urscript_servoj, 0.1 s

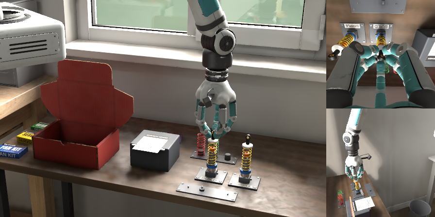R joints 10 59 94 0 26 -81, 591 -89 143, 0 0 -100, 32 95 0, 22, tips 0 -19 147, 18 -6 147, 11 15 147, -11 16 146, -18 -6 146. Torso joints 888. Base. Camera -226 -966 661, 55 75 -36, 81 -59 1
servoj([0.1659, 1.0374, 1.6482, -0.0064, 0.4543, -1.4082])
rq_move(219)
set_thumb([0.000, -0.019, 0.147])
set_index([0.018, -0.006, 0.147])
set_middle([0.011, 0.015, 0.147])
set_ring([-0.011, 0.016, 0.146])
set_little([-0.018, -0.006, 0.146])
set_torso([0.888])
set_base([0.000, 0.000, 0.0000])

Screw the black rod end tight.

servoj([0.1654, 1.0356, 1.6508, -0.0081, 0.4530, -1.8594])
rq_move(218)
set_middle([0.012, 0.015, 0.147])
set_ring([-0.011, 0.016, 0.147])
set_little([-0.018, -0.006, 0.147])
